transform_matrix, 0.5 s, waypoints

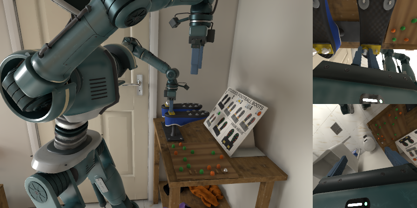R 414 53 487, 0 0 -100, 0 100 0, 110. L 245 509 169, 0 0 -100, 19 -98 0, 17. Base. Camera 475 -613 583, -26 91 -32, 96 28 2
right matrix: -1.000 0.000 -0.001 0.414 0.000 1.000 -0.001 0.053 0.001 -0.001 -1.000 0.487; gripper: 0.110
left matrix: 0.982 0.191 0.001 0.245 0.191 -0.982 -0.001 0.509 0.001 0.001 -1.000 0.169; gripper: 0.017
base: 0.000 0.000 0.000

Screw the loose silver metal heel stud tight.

right matrix: -1.000 0.000 0.000 0.413 0.000 1.000 0.000 0.052 0.000 0.000 -1.000 0.487
left matrix: 0.983 0.183 0.006 0.245 0.183 -0.983 -0.009 0.509 0.004 0.009 -1.000 0.171; gripper: 0.032
